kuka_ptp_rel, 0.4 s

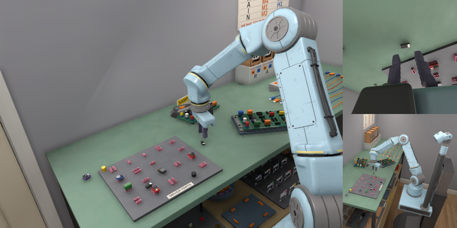R joints 35 32 38 106 -42 60 106, 539 -64 56, 0 -1 -100, -96 27 0, 27. Torso joints 437. Base. Camera -110 469 577, 75 -47 -47, -57 -82 -8

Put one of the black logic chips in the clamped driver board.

PTP_REL {A1 -0.82, A2 1.29, A3 -1.11, A4 1.07, A5 -0.41, A6 -2.69, A7 1.89}
